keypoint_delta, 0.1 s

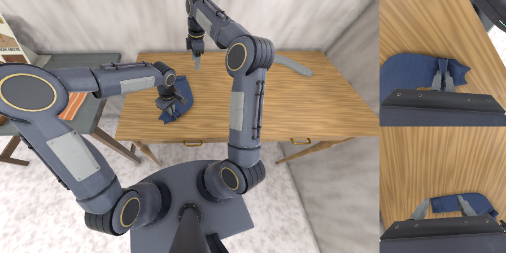R 29 418 599, 0 100 0, 19 0 -98, 70. L -90 528 370, 1 100 0, -68 1 -73, 7. Base. Camera 1344, 0 88 48, 100 0 0

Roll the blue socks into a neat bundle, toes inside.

R501499500499502498497500497 L499501499505499505499499498 B500500500
